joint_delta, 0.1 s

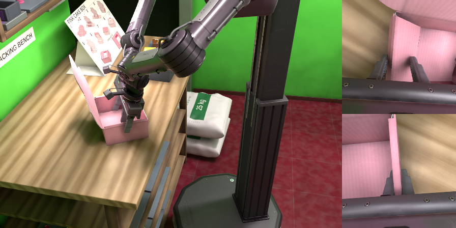R joints 47 32 -99 81 -23 -40 106, 473 -104 850, 41 6 -91, 15 -99 1, 9. L joints 56 32 -100 89 -43 -35 143, 440 88 894, 25 -11 -96, 17 -97 15, 44. Torso joints 946. Base. Camera 435 1208 1710, -12 -81 -57, -99 15 -2

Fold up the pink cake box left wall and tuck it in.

R495495476491555501481492 L482460469483541397499498 T499 B500500500
